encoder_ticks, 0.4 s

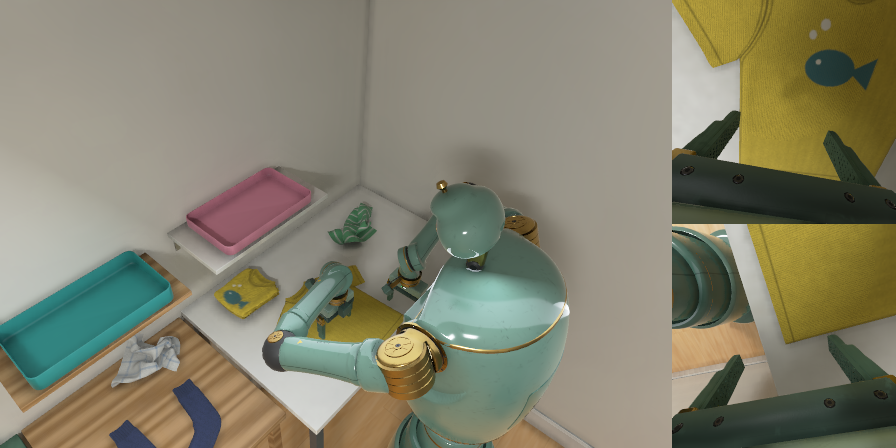R joints 74 42 -101 133 91 -100 35, 294 -145 855, -1 0 -100, 100 0 -1, 104. L joints 72 20 -89 100 98 -104 111, 415 44 847, 0 0 -100, -3 -100 0, 104. Torso joints 335. Base. Camera -197 766 2106, 48 -56 -67, -75 -66 1
2894,2527,896,3562,3083,908,2450,104,2867,2278,1034,3181,3164,863,3313,104,335,0,0,2048

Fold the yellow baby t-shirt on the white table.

2887,2524,897,3549,3075,914,2433,93,2852,2302,1026,3233,3148,859,3180,93,335,0,0,2048
